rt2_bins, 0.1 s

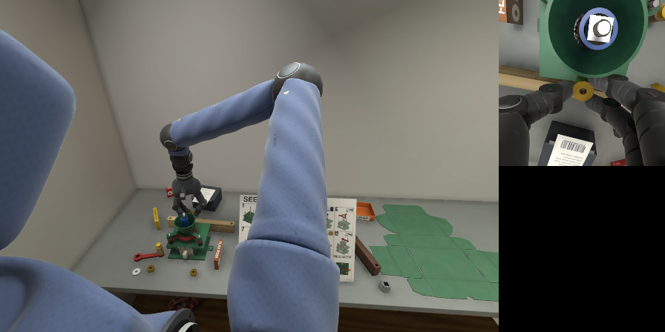R 689 141 135, 0 0 -100, -19 98 0, 14, tips 0 -21 176, 15 17 178, -15 15 178. Base. Camera 10 -239 798, 84 16 -51, 19 -98 -1

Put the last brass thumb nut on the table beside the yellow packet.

0 127 128 129 128 128 131 254 128 128 128 128 128 128 128 128 128 128 128 128
